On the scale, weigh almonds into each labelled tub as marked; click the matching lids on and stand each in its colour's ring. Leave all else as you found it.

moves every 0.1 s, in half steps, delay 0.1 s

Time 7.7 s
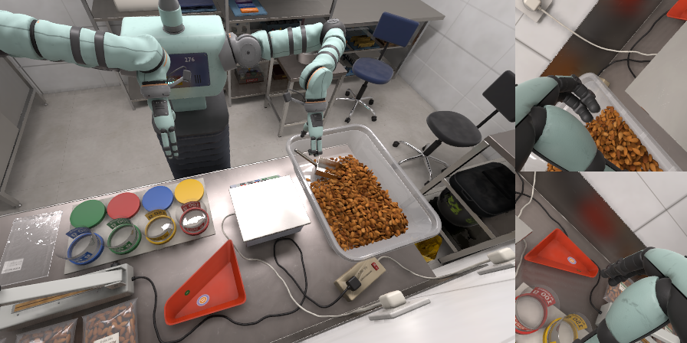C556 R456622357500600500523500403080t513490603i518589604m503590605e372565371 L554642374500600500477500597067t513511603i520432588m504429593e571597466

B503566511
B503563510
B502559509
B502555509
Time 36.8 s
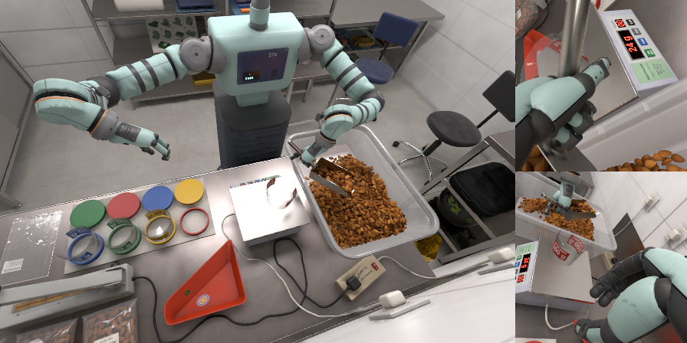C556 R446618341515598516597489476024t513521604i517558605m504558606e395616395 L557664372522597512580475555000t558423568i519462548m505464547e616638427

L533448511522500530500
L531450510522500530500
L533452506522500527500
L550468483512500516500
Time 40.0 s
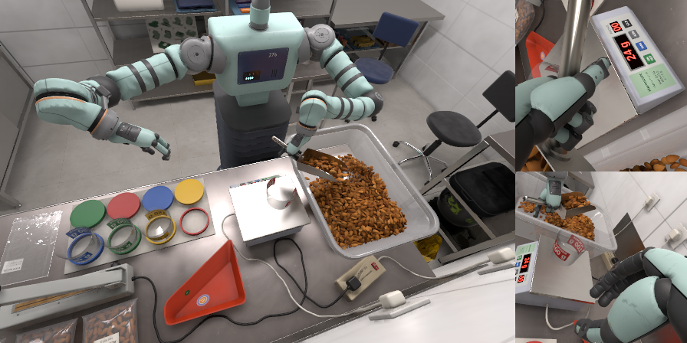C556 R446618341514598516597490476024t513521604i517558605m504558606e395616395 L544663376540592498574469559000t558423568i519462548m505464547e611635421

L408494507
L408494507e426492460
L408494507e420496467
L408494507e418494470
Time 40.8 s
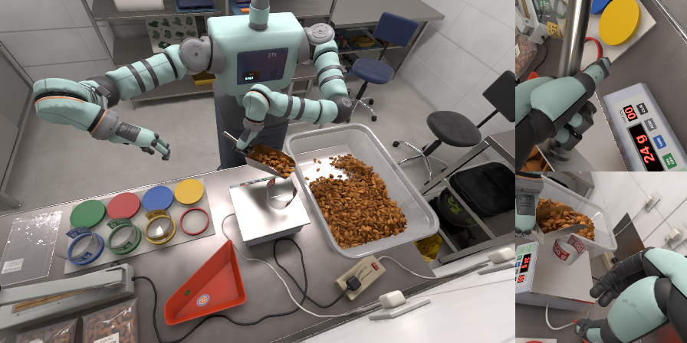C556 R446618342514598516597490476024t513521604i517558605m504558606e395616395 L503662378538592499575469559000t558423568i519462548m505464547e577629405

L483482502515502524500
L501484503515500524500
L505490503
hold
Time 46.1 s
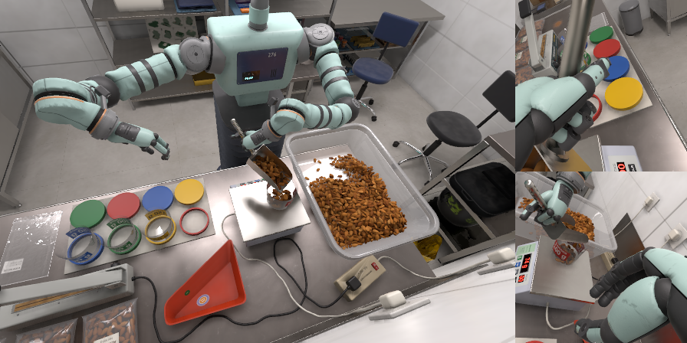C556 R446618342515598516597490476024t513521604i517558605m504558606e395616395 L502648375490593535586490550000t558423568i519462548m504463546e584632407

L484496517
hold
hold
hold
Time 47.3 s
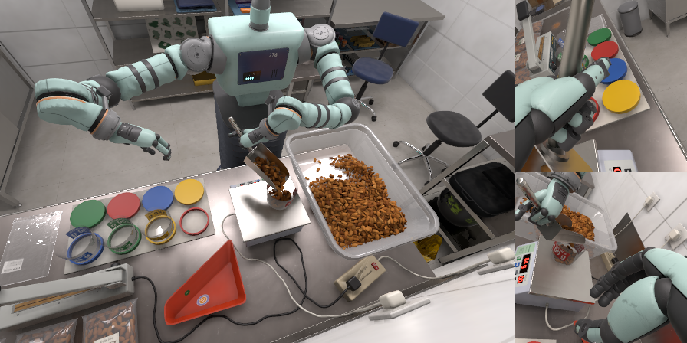C556 R446618341514598516597490476024t513521604i517558605m504558606e395616395 L501648375490593535586490550000t558423568i519462548m504463546e583631407

hold
hold
hold
hold
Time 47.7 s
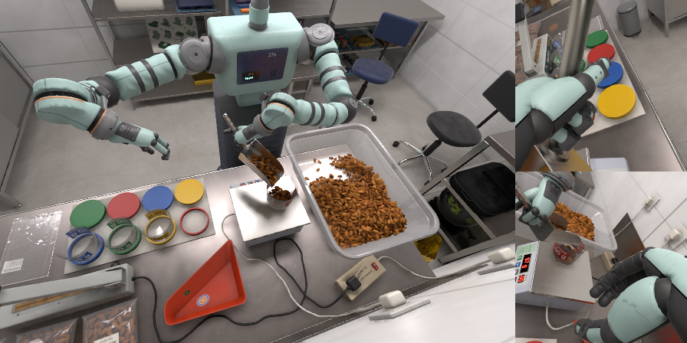C556 R446618342515598516597490476024t513521604i517558605m504558606e395616395 L497648379491593535586490550000t558423568i519462548m504463546e582631406

hold
hold
hold
L533496477
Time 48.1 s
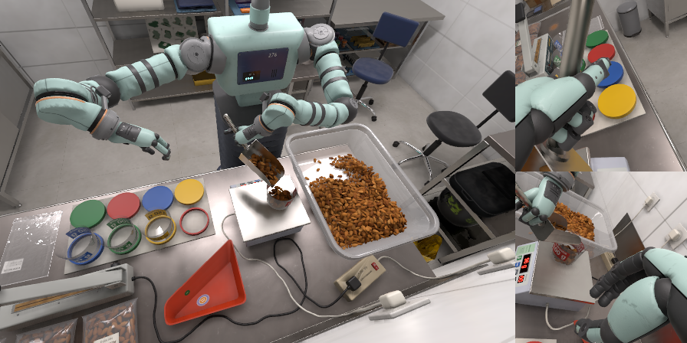C556 R446618342515598516597490476024t513521604i517558605m504558606e395616395 L497649379491593535586490550000t558423568i519462548m504463546e582631406

L556496459
L514496494e499504502
L463496535
L460496537
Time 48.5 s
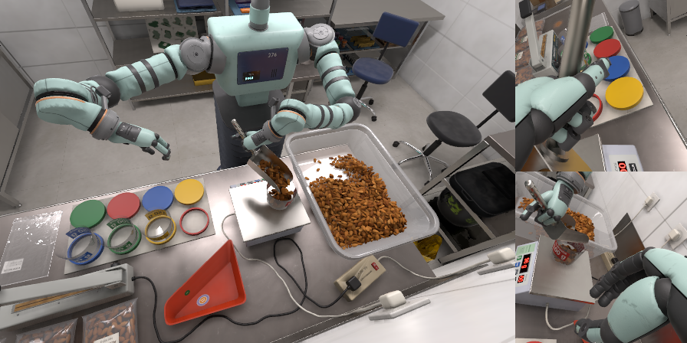C556 R446618341514598516597490476024t513521604i517558605m504558606e395616395 L502649374490593535586490550000t558423568i519462548m504463546e584631407

L482496517
hold
hold
hold
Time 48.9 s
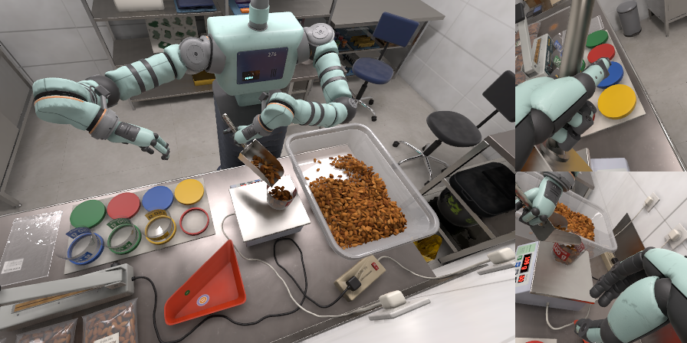C556 R446618342515598516597489476024t513521604i517558605m504558606e395616395 L496648379491593535586490550000t558423568i519462548m504463546e582631407

hold
hold
L528500481497500496500
L550504466496500495500
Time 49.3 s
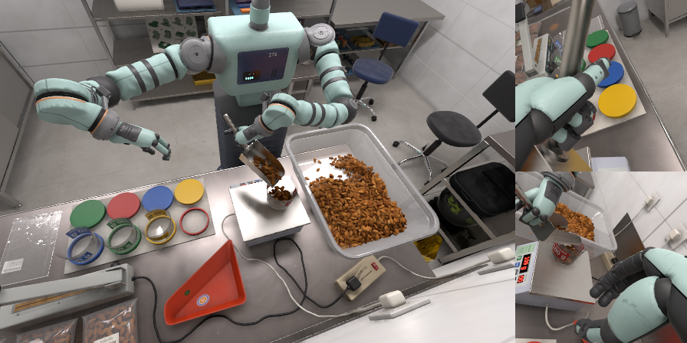C556 R446618341514598516597490476024t513521604i517558605m504558606e395616395 L497648378490593535586490550000t558423568i519462548m504463546e582631407

L514502496
L464498533
L462496534
hold
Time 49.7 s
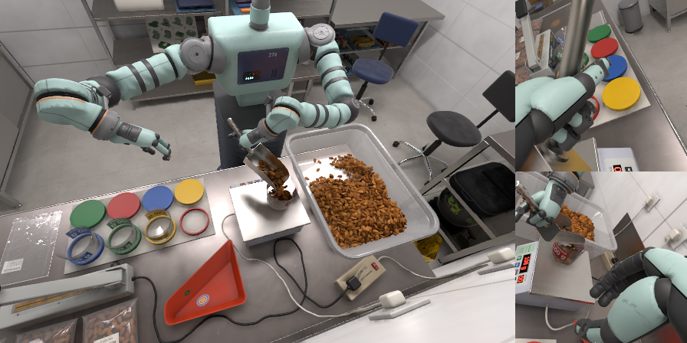C556 R447618341514598516597490476024t513521604i517558605m504558606e395616395 L499650377492594534586489550000t558423568i519462548m504463546e583631407

hold
hold
hold
hold
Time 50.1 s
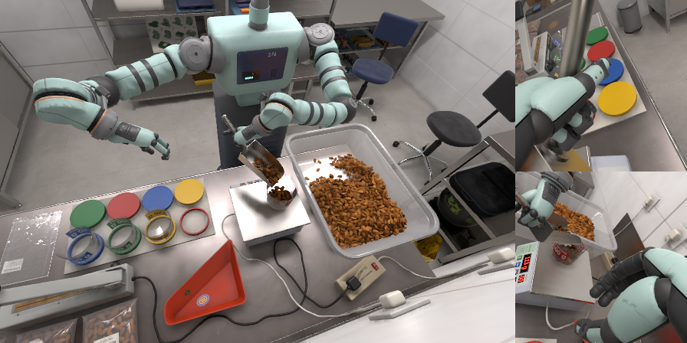C556 R446618342515598516597490476024t513521604i517558605m504558606e395616395 L496650379492594534586489550000t558423568i519462548m504463546e582631406

hold
L527502483496500495500
L546508470493500492500
L511506497
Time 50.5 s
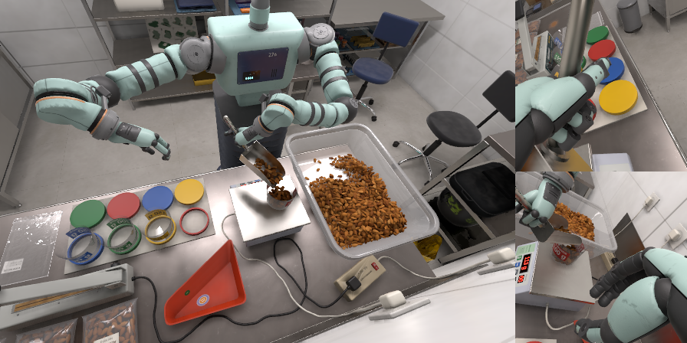C556 R446618342515598516597490476024t513521604i517558605m504558606e395616395 L499650377493594533586489550000t558423568i519462548m504463546e583631407

L466500530e475506496
L465496531
hold
hold
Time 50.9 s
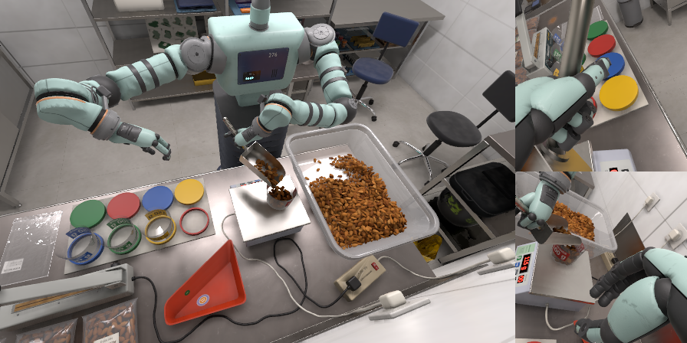C556 R446618341514598516597490477024t513521604i517558605m504558606e395616395 L497651378495595531585487550000t558423568i519462548m504463546e581631406

hold
hold
hold
hold
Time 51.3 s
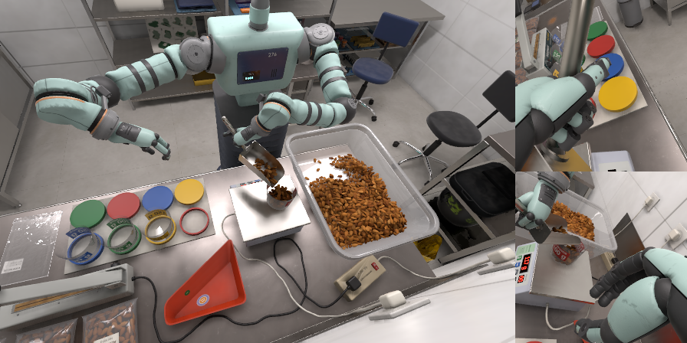C556 R446618342514598516597490476024t513521604i517558605m504558606e395616395 L496651379496595531585487550000t558423568i519462548m504463546e581631406

hold
hold
L527500483497500496500
L546504468496500495500
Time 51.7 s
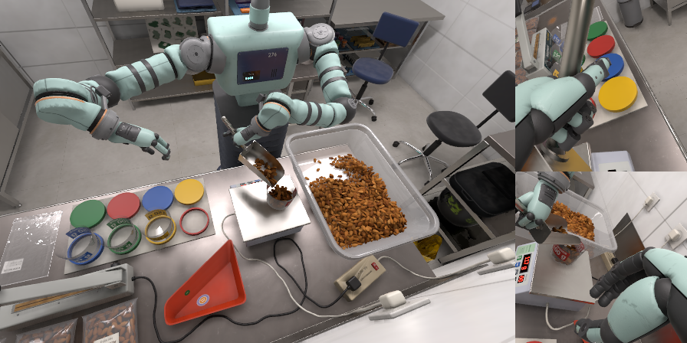C556 R446618342515598516597490476024t513521604i517558605m504558606e395616395 L496651379496595531585487550000t558423568i519462548m504463546e581631406

L512502495
L468498530
L465496531
hold
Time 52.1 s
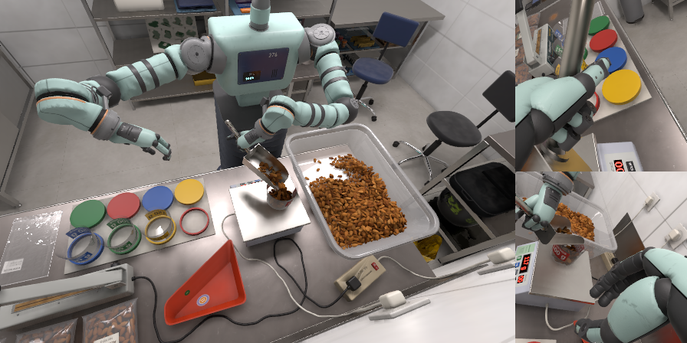C556 R447618341514598516597490476024t513521604i517558605m504558606e395616395 L498652378497595530585487551000t558423568i519462548m504463546e582631406

hold
L504496502
hold
hold
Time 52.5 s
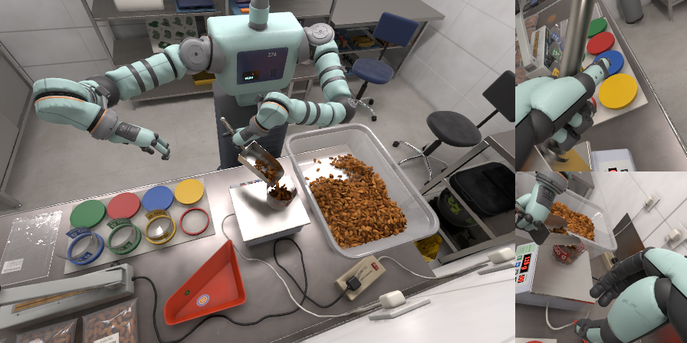C556 R446618342515598516597490476024t513521604i517558605m504558606e395616395 L496652379497595530585486551000t558423568i519462548m504463546e581631406

hold
L527496483
L546496468
L512498495498500499500
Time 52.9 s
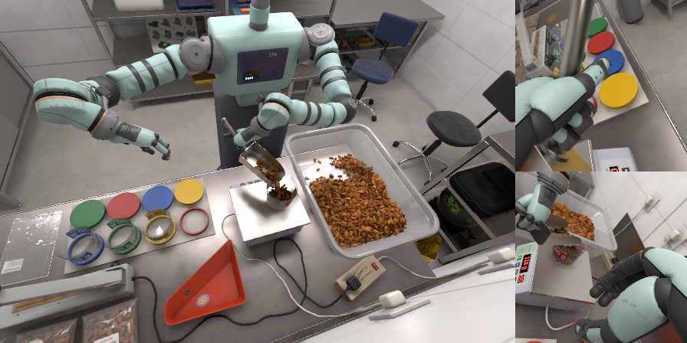C556 R446618342515598516597489477024t513521604i517558605m504558606e395616395 L498652377497595530585487551000t558423568i519462548m504463546e582631406

L469496529
L466496530
hold
hold
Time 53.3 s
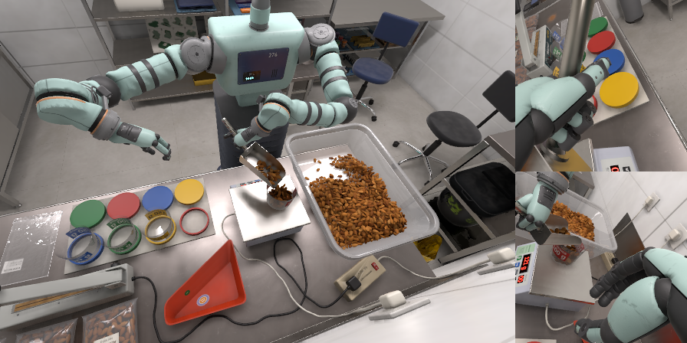C556 R446618341514598516597490477024t513521604i517558605m504558606e395616395 L497653378498596530585486551000t558423568i519462548m504463546e581630406

hold
hold
hold
hold
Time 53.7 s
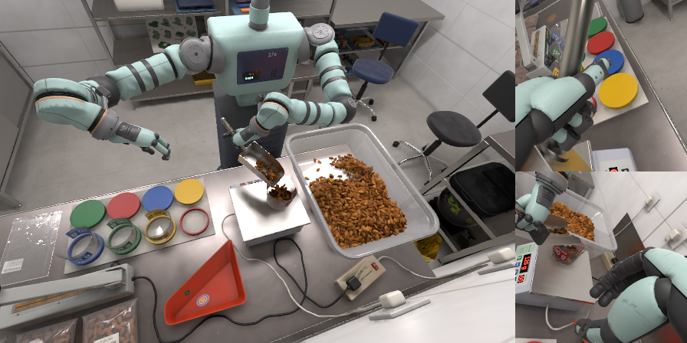C556 R446618342514598516597490476024t513521604i517558605m504558606e395616395 L496653379498596529585486551000t558423568i519462548m504463546e581630406

hold
L527496483e505508503
L546496468e518506505
L514496496e502500501
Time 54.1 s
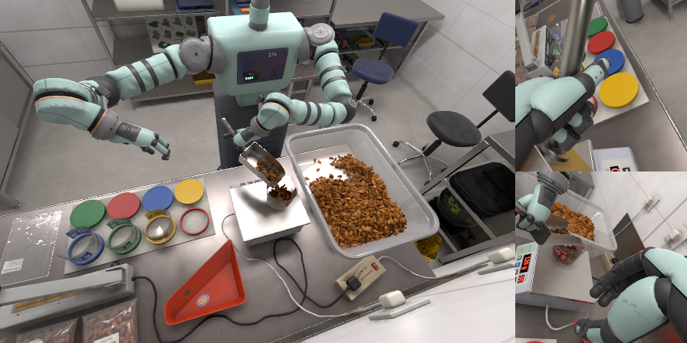C556 R446618342515598516597489476024t513521604i517558605m504558606e395616395 L498652377498596529585486551000t558423568i519462548m504463546e582631407

L469496529
L466496530
L485496515
hold
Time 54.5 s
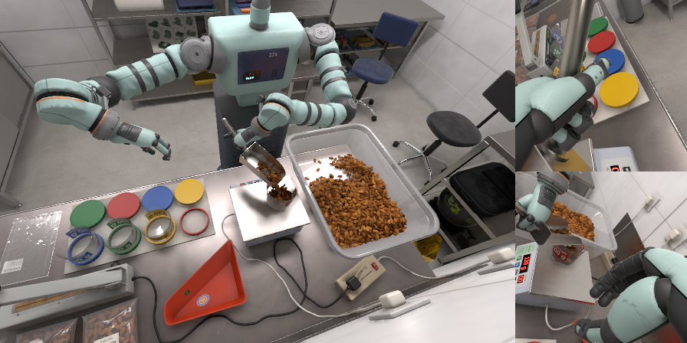C556 R446618341514598516597490477024t513521604i517558605m504558606e395616395 L497653378498595530585487551000t558423568i519462548m504463546e581631406

hold
hold
hold
hold
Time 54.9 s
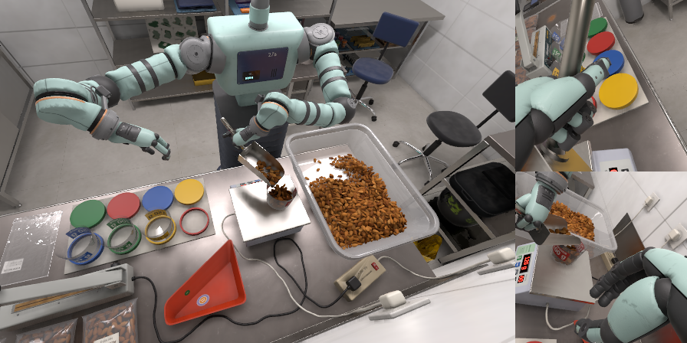C556 R446618342514598516597490476024t513521604i517558605m504558606e395616395 L496653379498596530585487551000t558423568i519462548m504463546e581631406

L527496483
L546496468
L512496495
L469496529
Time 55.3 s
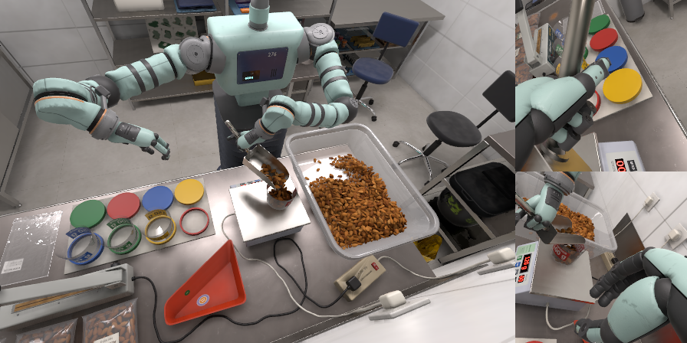C556 R446618342515598516597489476024t513521604i517558605m504558606e395616395 L501652375498596529585486551000t558423568i519462548m504463546e584631407

L466496530
L485496515
hold
hold
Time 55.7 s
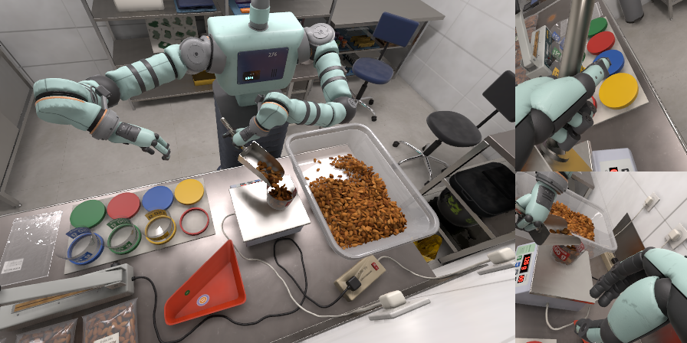C556 R446618342515598516597489477024t513521604i517558605m504558606e395616395 L496653379498596529585486551000t558423568i519462548m504463546e581631406

hold
hold
hold
L528494481500500500500
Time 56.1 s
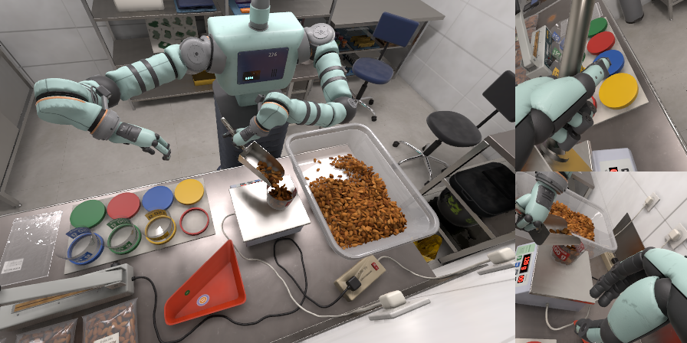C556 R446618341514598516597490477024t513521604i517558605m504558606e395616395 L496653379498596530585487551000t558423568i519462548m504463546e581631406

L549492467
L514494496
L468496530500500500500
L466496530
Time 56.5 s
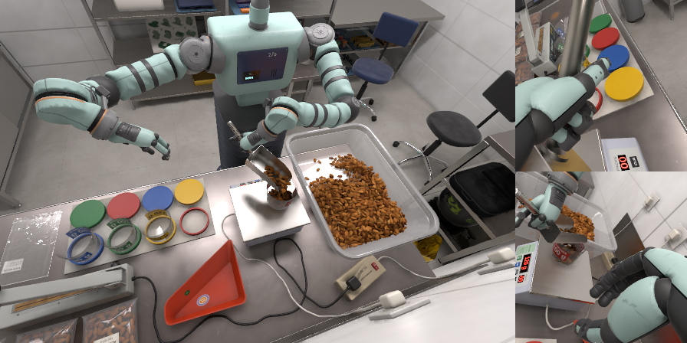C556 R446618342515598516597490476024t513521604i517558605m504558606e395616395 L502652375497595530585486551000t558423568i519462548m504463546e584630407

L485496515
hold
hold
hold
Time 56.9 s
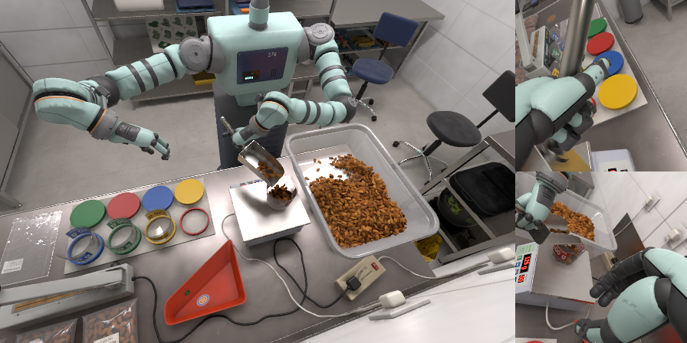C556 R446618342515598516597489476024t513521604i517558605m504558606e395616395 L496652379498595530585486551000t558423568i519462548m504463546e581630406

hold
hold
hold
hold
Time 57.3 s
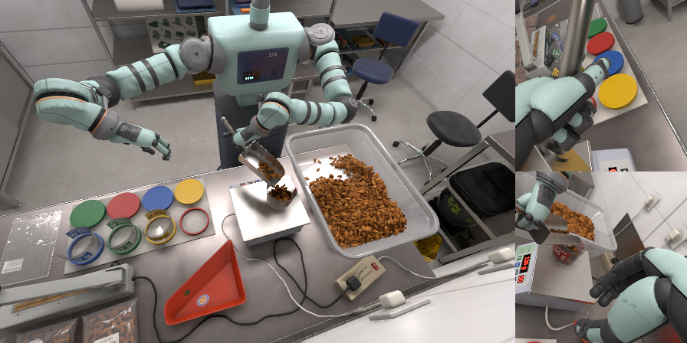C556 R446618342514598516597490477024t513521604i517558605m504558606e395616395 L497652379497595530585486551000t558423568i519462548m504463546e581630406

hold
Rt500497501i500505501m500501500
Rt500483502i501520500m500512501
Rt498468498i501538493m500526498
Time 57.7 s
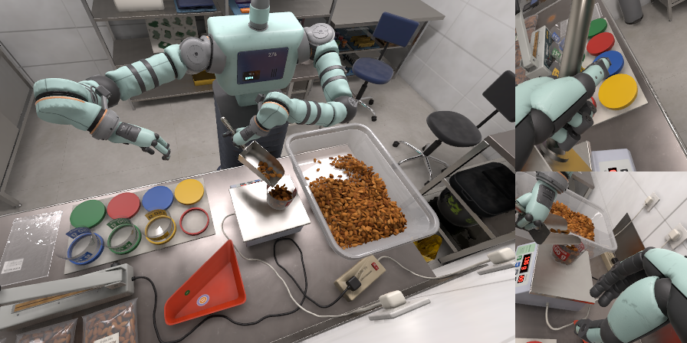C556 R446618342514598516597490476025t513520604i517559605m504558606e395616395 L496652379497595530585486551000t558423568i519462548m504463546e581630406

Rt500456488i500544486m500541492
Rt499463485m500542485 L501496503
Rt500476486i500519488
Rt501489491i500508494
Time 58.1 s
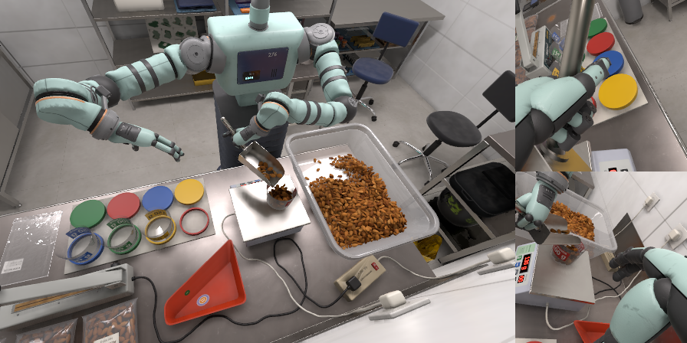C556 R446618342515598516597490476080t512476596i518605594m504601597e395616395 L496652379497595530585486551000t558423568i519462548m504463546e581630406

Rm500505496
hold
Rt500499499m500501499 L501506503493500492500e490502497
L501520503482500479500
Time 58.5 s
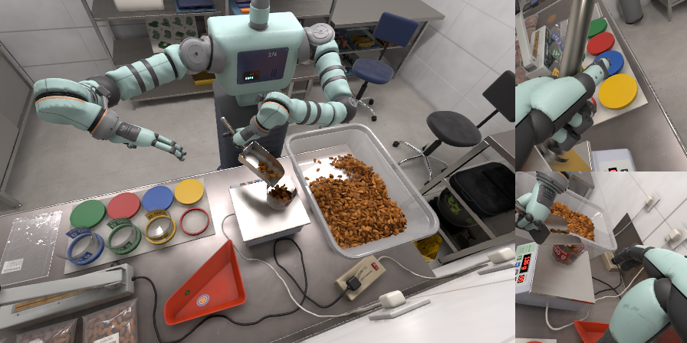C556 R446618342514598516597490476080t513469590i518610590m504610591e395616395 L496652379498595530585486551000t558423568i519462548m504463546e581630406

L500526504477500472500
L500526504476500469500
L502526505478500470500
L506524506478502473500
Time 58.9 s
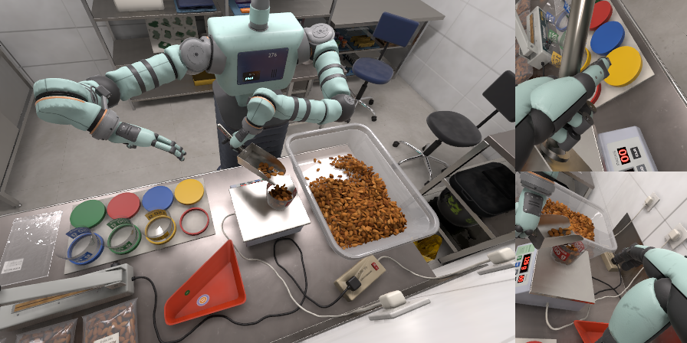C556 R446618342514598516597490476080t513469589i518610590m504611591e395616395 L497659378519597514581477554000t558423568i519462548m504463546e578627405

L528512511485502481500
L559498518493500492500
R535508503495510497500 L576488520e567502515
R578522503488522493500e512558495 L582486521e571504520
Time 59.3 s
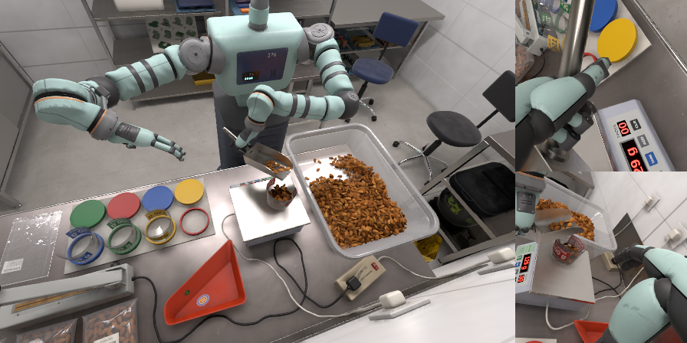C556 R447618341515598516596489475080t513469589i518610590m504611591e395616395 L505661380529595505579473556000t558423568i519462548m504463546e581624405

R598530503484530492500e518570492 L582486521e572500523
R603534503484532492500e523568492 L580486520e570498526
R603534503482532491500e528562490 L578484519
R603534503483532489500e533560488 L577484521
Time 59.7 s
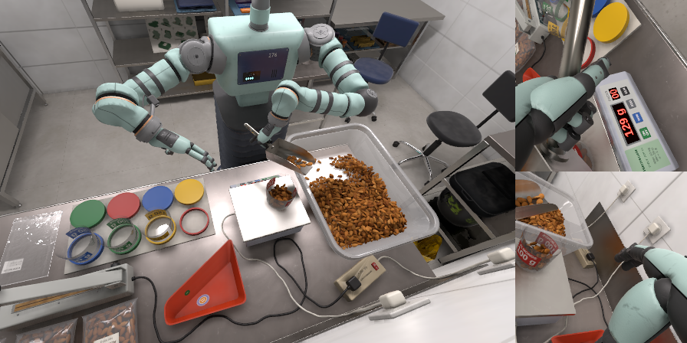C556 R465625341521598503589482459080t513469589i518610590m504611591e398629393 L521659384529596505579473556000t558423568i519462548m504463546e597624410

R603536503483532489500e542558484 L579486522
R606534502482530491500e552556480 L582488521
R605534504482530491500e562556477 L582488521
R600534504483530489500e570558479 L583488524502502501500
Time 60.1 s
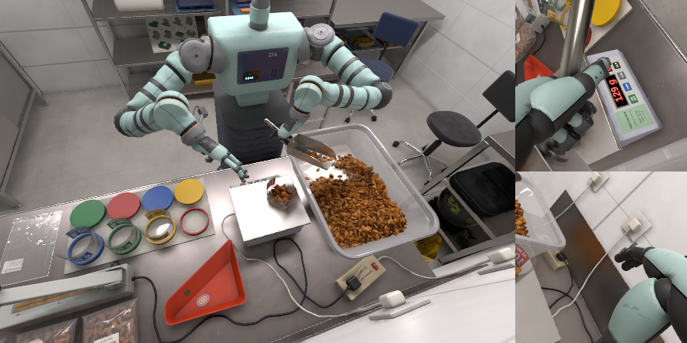C556 R491634340527595483574468441080t513469589i518610590m504611591e407641390 L540657388529596505579473556000t558423568i519462548m504463546e613624419

R583530506490528485500e567556488 L583488524502504501500
R562524508499526481500 L582488525502504501500
R536522510508522477500 L582490528504504502500
R512520511514518474500 L582492528504504502500
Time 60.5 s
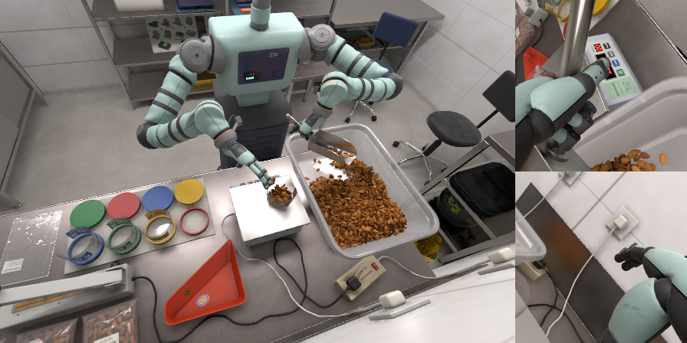C556 R507641340533590473556458429080t513469589i518610590m504611591e421652387 L558655393528596505581474553000t558423568i519462548m504463546e626623433

R502518513515516472500 L582492528504506502500
R501518512517514473500 L582492528504506502500e538496582
R501518512518514471500 L584492529504506502500
R502516513518516471500 L585494527505506503500
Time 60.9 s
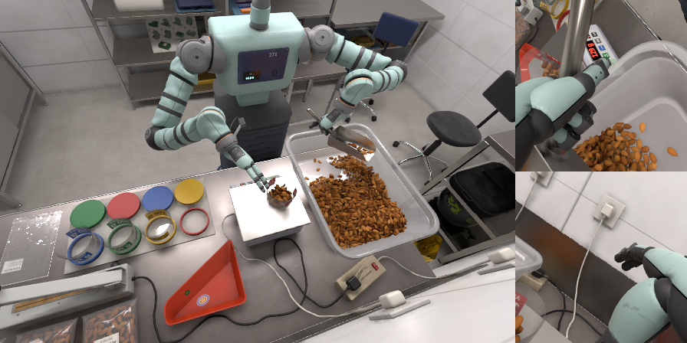C556 R509645343549584479537458417080t513469589i518610590m504611591e423662393 L576654399526596506583474549000t558423568i519462548m504463546e637622452

R501516512519516474500 L583492526505504503500
R501518512519516474500 L582492528504504502500
R501520512518516471500 L582492528501506503500
R502518513518516471500 L582492528504506502500e506480565
